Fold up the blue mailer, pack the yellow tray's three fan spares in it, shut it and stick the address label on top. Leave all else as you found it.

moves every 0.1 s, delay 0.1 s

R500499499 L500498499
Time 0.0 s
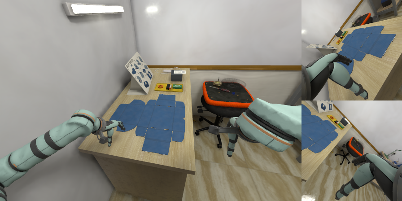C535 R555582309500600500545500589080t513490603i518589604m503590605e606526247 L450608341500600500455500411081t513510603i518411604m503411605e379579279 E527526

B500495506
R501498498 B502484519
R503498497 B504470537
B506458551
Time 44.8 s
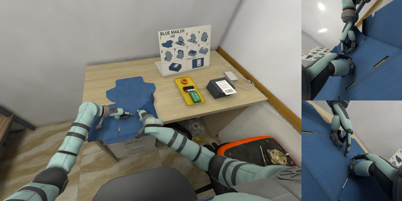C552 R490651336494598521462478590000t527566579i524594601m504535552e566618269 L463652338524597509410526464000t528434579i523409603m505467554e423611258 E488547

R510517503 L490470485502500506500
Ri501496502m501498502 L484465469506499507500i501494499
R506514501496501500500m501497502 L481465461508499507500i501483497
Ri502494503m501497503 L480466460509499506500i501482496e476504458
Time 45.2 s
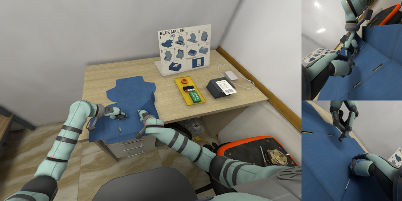C553 R490652336493597521463478590000t527566579i523596600m504534553e566618268 L457639328516597516409521465000t528435580i523425606m505467554e412613244 E488547

Ri502493503 L479471459510499506500i501488497e480503454
L477479458511499507500i501493498e483501449
L475487456513499508500e490500439
Ri502493503 L474495455516499509500e501500429
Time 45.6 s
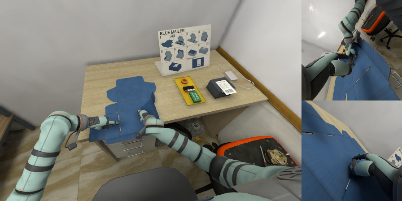C552 R490652336493597521463477590000t527566579i523596601m505533553e566618268 L447627310506594533408518466000t528435579i524409602m505467554e406614222 E488547

Ri502492503m500499502 L479505456517499509500e515499424
Ri503492503 L486514460516499508500e527496427
Ri503491503 L494524472512499506500
Rm499499501 L499530487507498504500
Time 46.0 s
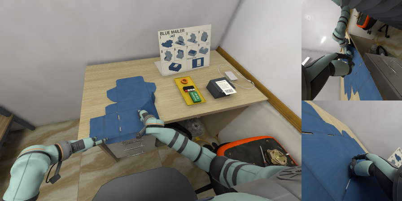C552 R491652336493597521463477590000t527566579i524596601m505533554e567618268 L439631293495583555406515468000t528435579i525408602m505467554e416612192 E488547

Ri502490503 L497531509503499502500
Ri502489503 L493527526e502509521
Ri502487504m500499501 L492513531496501499500e491509533
Ri503482506m500500501 L494502534491500499500
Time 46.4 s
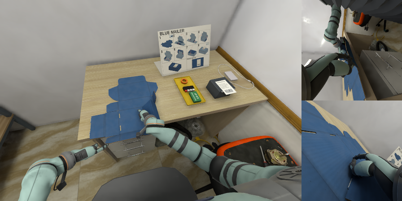C552 R491653337493597521465478591000t527566579i522602597m504533554e566618268 L436642297494581559406515469000t528435579i527409602m505467554e416614197 E488547

Ri503479508 L499494534489500498500i498498499
Ri503477508 L505492534489499498500i491496499
Ri504476508 L513495534490497499500i486495500
Ri504475508m500501500 L520498532492496501500i484497501
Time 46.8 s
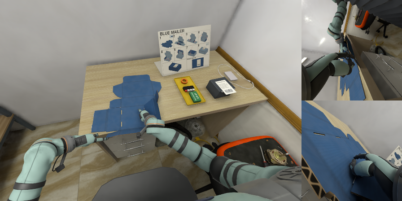C552 R492653338493597521465477591000t527566579i522602597m504533554e567618269 L437637307502589546405517472000t528435579i535410601m505467554e407614216 E488547

Ri504474508 L526501525494496502500i487498501e515508526
Ri504473508 L529506516496496503500i493498500e521509517
Ri504472508 L531513509i498496499e524510510
Ri504471508 L529506502i499498499e521508503
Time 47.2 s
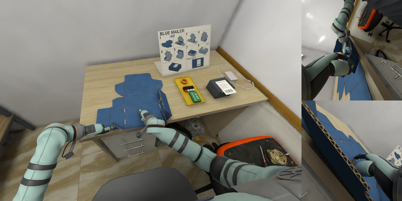C553 R491653337492597521465477591000t527566579i522601598m504534554e567618267 L447638313503591540406516469000t528435579i519409603m505467554e413617222 E488547

R500510497i504470508m500500499 L525506494i500497499e519506496
Ri504469508 L521509489i502497499e518505490
Ri504469508 L517512487i504495498e515504487
Ri503468507 L514512488e512503487
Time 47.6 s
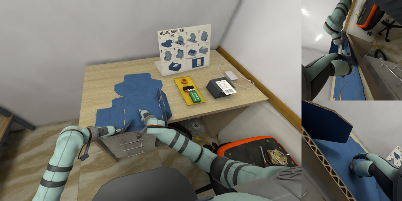C553 R491652337491597522465476591000t527566579i524598599m504534553e567618267 L457641310500592540406515468000t528435579i517411603m505467554e420619218 E488547

Ri502468507 L507508493i505496498e507501492
Ri502467507 L500499498i505496498
Ri501467507 L490480503i505497499
Ri501466507 L482462505i504499500
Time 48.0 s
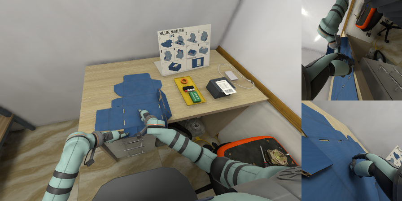C553 R491652337491597523466476591000t527566579i525597600m504534553e566618267 L459643308500592540406514468000t528435579i521405601m505467554e419619217 E488547

Ri501467506 L477457501i504500500e473492514
Ri501466506 L475460497499500500500i502502501e473490510
Ri500466506 L472470502497498498500i500503501e474488511
Ri500465506 L469483511494495496500e477488513
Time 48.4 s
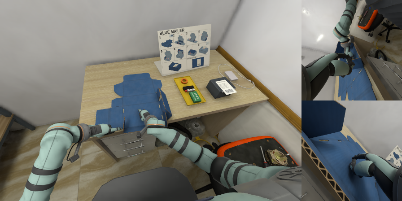C553 R491652337491597523466475591000t527566579i525597600m504534553e566618267 L449625308500592539407514467000t528435579i525405601m505467554e408615223 E488547

Ri500464506 L466498523492493494500e483490519
L463508533491492493500e488492525
L462513537491491493500
Ri500463505 L463517538491491493500
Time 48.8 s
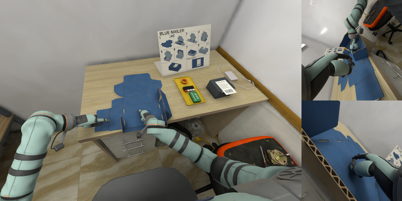C553 R491652337491597523466475591000t527566579i525596600m504534553e566618267 L434625319505596528412518456000t528435579i525407602m505467554e401610233 E488547

Ri499463505 L466523536492494493500
L469528534494497493500
L473531532495499493500
L478532529495499493500
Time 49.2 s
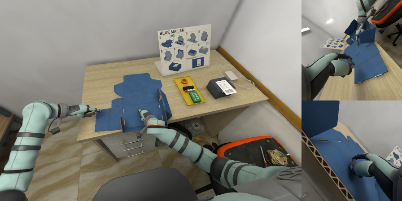C553 R491652337490597523466475591000t527566579i525596601m504534553e567618266 L420636334515597517418522447000t528435579i525407602m505467554e401606248 E488547

L487531521
Ri499463505 L496528513
L500517506500500501500
Ri499463504
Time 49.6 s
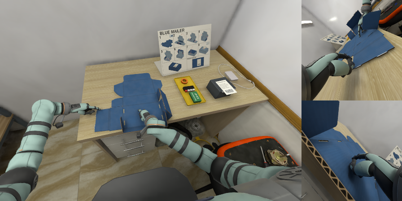C553 R491652337490597523466475591000t527566579i525595601m504534553e567618266 L416649342521597513420525446000t528435579i525407602m505467554e405603257 E488547

L500500500
hold
L501500501
L507499507500496500500
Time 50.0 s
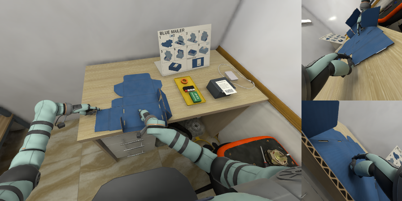C553 R491652337490597523466475591000t527566579i525595601m504534553e567618266 L416649342520597513420524446000t528435579i525407602m505467554e405603257 E488547

L513499513500493500500
L515499516500491500500
L515499516501491500500
L515499516501491500500
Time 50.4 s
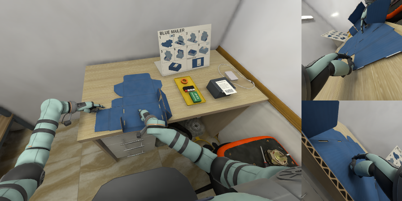C553 R491652337490597523466475591000t527566579i525595601m504534553e567618266 L421649348519597515426524437000t528435579i525407602m505467554e409604259 E488547

L515500515500492500500e515503507
L511506510500495500500e513502506
L508510504
L507507501
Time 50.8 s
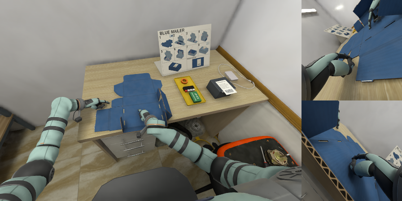C553 R491652337490597523466475591000t527566579i525595601m504534553e566618266 L427651353517597517432524431000t528435579i525407602m505467554e414605261 E488547

L507502500
L506501500
L507501501i501499500
L506499501
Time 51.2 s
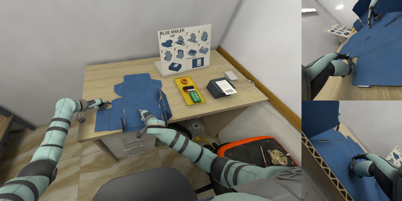C553 R491652337491597523466475591000t527566579i524595601m504534553e567618267 L429652354518597518433525431000t528435579i522410603m505467554e415605262 E488547

L505496501501501499500i503497499
L504495500504501496500
Ri499465504 L504493500507501494500
L506491500508501493500i505490497
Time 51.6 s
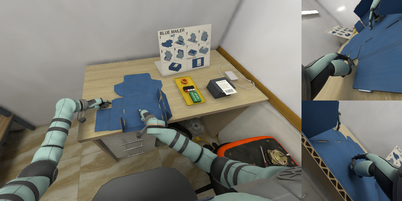C553 R491652337490597523466475591000t527566579i524594601m504534553e567618266 L430650354522595522434531432000t528435579i521415604m505467554e416606260 E488547

L508490500507501493500i506489496
Ri500465505 L511487501505501494500i506487496
L512486502503501497500i507487495
L505492501500501501500i507490496
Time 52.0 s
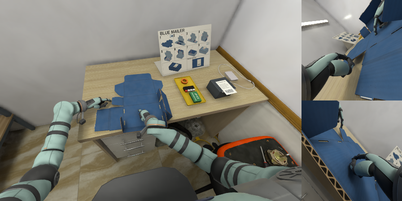C553 R491652337490597523466475591000t527566579i524594601m504534553e567618267 L433645355531590531438544435000t528435579i521411603m505467554e417608258 E488547

L496501500497501503500i507493496
L489508499496501504500i505497498
L486514498496501504500i504498499
L489519499i502499499
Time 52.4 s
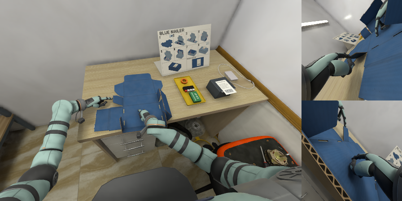C553 R491652337490597523466475590000t527566579i525594601m504534553e567618266 L430646355528592528436540434000t528435579i527401599m505467554e414607259 E488547

L493520501i501501500
L498513501i501502501
Li500501501
Li500501501
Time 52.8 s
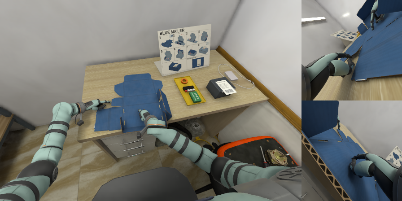C553 R491652337490597523466475591000t527566579i525594601m504534553e567618266 L427653355527592527435538434000t528435579i528404600m505467554e415605261 E488547

Li499503501
L500500501500500500500i499504501
L503503502503501497500i498503501
L506505503506501494500i498501501
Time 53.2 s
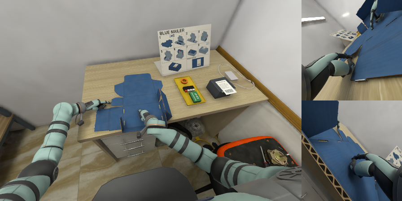C553 R491652337490597523466475591000t527566579i525594601m504534553e567618266 L428653355528592527435539434000t528435579i527407601m505467554e416605262 E488547

Ri499465504 L508504502506501494500i498500500
L508501501504501496500
L506494501501500499500i499500500
L506486501499500501500
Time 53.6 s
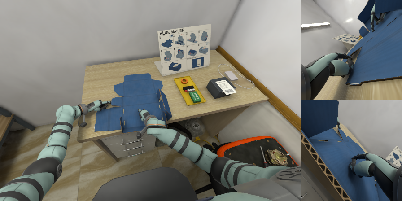C553 R491652337490597523466475590000t527566579i525594601m504534553e567618266 L431654356535588533438548438000t527434579i524408602m505467554e418606262 E488547

L509478501497500504500
L512473501495500506500
L518474502492500508500
L524478504491500509500
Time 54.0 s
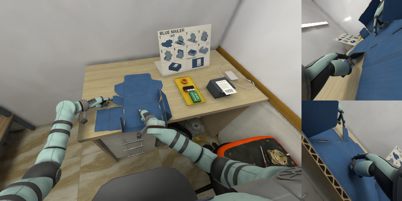C553 R491652337490597523466475591000t527566579i525594601m504534553e567618266 L436644356528592528435540436000t527434579i524408602m505467554e416607260 E488547

L529483505490500509500
L532488505490500509500i501499499
Ri498466505 L532495505490500510500i501498499
L531501505491500509500
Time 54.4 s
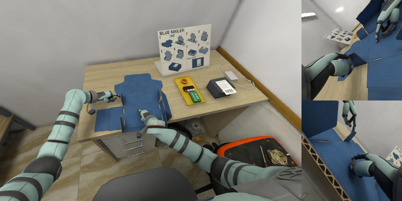C553 R491652337490597523466475591000t527566579i525594601m504534553e567618266 L448638358514598514430520431000t527434579i524409602m505467554e420603267 E488547

L527509504493501507500e510489517
R500512497 L522515503495501505500e505489514
R500503498 L513517503497500503500i501499500e503492510
R500493501i499466504 L507515502e503497505
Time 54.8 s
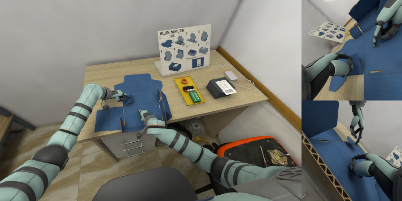C553 R491652337490597523465475590000t527566579i524593602m504534553e566618267 L459644359504600504429506430000t527434579i524407601m505467554e423599273 E488547

R505488513 L503508500
R508488524496496497500i497475500 L501499499i500501500
R495493521496482497500i498490500 L498486498501500499500
R479499512496470497500i501512500 L494473497502500498500
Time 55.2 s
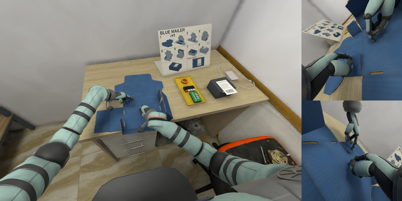C553 R492647343492598518459481589000t527563582i524567606m504534553e568614276 L460646359504600504429505430000t527434579i525407602m505467554e423599272 E488547

R479506506497476498500i500518498 L484466496503500497500i499501500
R486511502498488500500i501517498 L474465495502499495500
R492517498499495500500i500512498 L468468497497497493500
R497522497i499506498 L465473501491495490500
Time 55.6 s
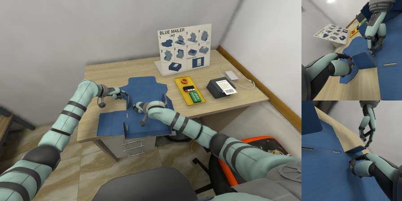C553 R484649345489599513435483574000t527565580i524586604m504534553e568609285 L452632358510599507430512429000t527434579i524408602m505467554e413597270 E488547

R500520498i499506498 L470482503486489485500
Ri500501499 L477493504484484481500
Ri500496502 L484500503483481479500
L489504501483480479500
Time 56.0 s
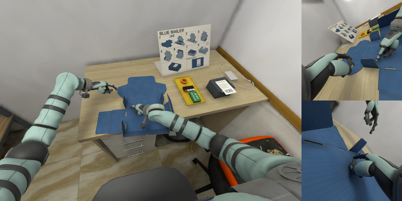C553 R484653345487598515435481573000t527566580i524604596m504534553e568610285 L441625359534594491448511416000t527434579i524408602m505467554e409593273 E488547

Ri500489506 L491505499484481479500
Ri500487507 L492505498486483481500
Ri500485508 L495503499491488488500
Ri500482508 L498501500496495495500
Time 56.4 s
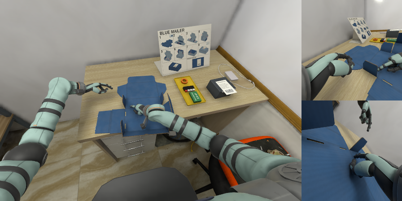C553 R484653345487598515435481573000t527566580i524605595m504534553e568610284 L438627358563576484474501403000t527434579i524408602m505467554e409595270 E488547

Ri500480508
Ri500479508 L500500500500500500500
Ri500480508
Ri499478509
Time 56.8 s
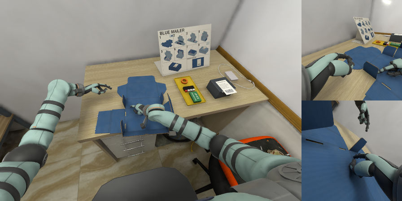C553 R484653346487598515435480573000t527566580i525602597m504534553e568610284 L438627358565574484477500403000t527434579i524408602m505467554e409595270 E488547

Ri499477509
Ri499476509
hold
Ri499475509 L500500501
Ri499474509
Ri499473509
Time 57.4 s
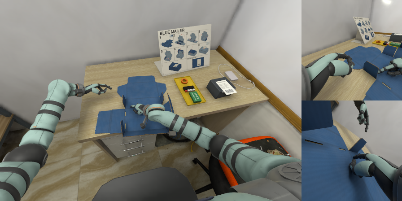C553 R484652346486598515435480573000t527566580i525600598m504534553e568610284 L438627358565574484476500403000t527434579i524408602m505467554e409595270 E488547

R502510498i499473508
hold
Ri499472508 Lt500501502
Ri499472508 Lt499513513i498500501m500501509
Ri499471508 Lt495537525i496502502m500491534
Ri499469507 Lt491560524i494505503m499465548
Ri498468507 Lt489558514i495503502m499445540
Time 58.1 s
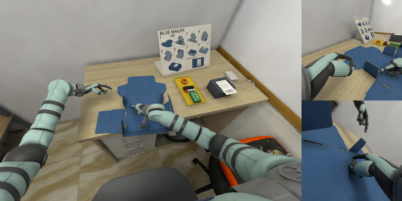C553 R484652346486598515435480573000t527566580i525600599m504534553e568610284 L438627358565574484476500403005t525455598i521409603m504466576e409595270 E488547

Ri498467507 Lt489545501m499452519
Ri498466506 Li499500500
Ri497465506 Lt496512497m500489499
hold
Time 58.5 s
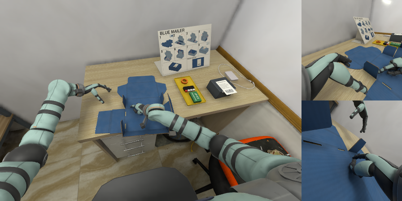C553 R483652346486598515435479573000t527566580i525598599m504534553e568610284 L439627358565574484476500403081t514507604i518412604m503414606e409595270 E488547

Ri497464506 L505501503495495495500t499494501i500504501m500504500
Ri497464506 L512504508486486487500t500496501i500505501m500505500
L517506511480480482500t500495501i500503500m500505500
L519507512479478481500t500497500m500504500
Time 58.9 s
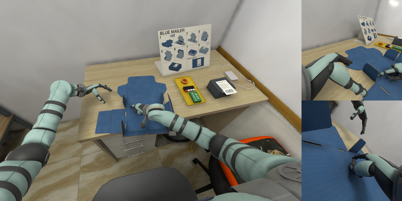C553 R483652346486598515435479573000t527566580i525598599m504534553e568610284 L442628360576563484489488401075t513505605i517419607m504415605e413595272 E488547

L520507512479478481500
L520507511478478481500
L520507509480479482500t500496501i500496499m500501500
L522507507483480484500t500483501i500504501m500506500
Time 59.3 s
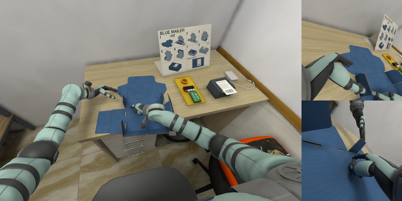C553 R483652346486598515435479573000t527566580i525598599m504534553e568610284 L451631366594534497513456411070t513502605i517421607m504418605e418597273 E488547

L525508503488484487500t500501500i501497499m500501500
L527509500494488490500t500504499i501497498
L524509497497491493500i500495498
L520508494498493495500t500504499i500496498
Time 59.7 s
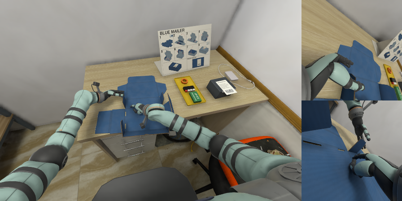C553 R483652346486598515435479573000t527566580i525598599m504534553e568610284 L462634368598517514522440423066t513500605i518421607m504420605e424602269 E488547

L515504492500495497500i500496498
L508501490500498499500i500496498e496507489
Ri498464506 L504497488t500489501i500499500m500503500e491505489
L502492488502500500500t500501500i500494498m500499500e492506487
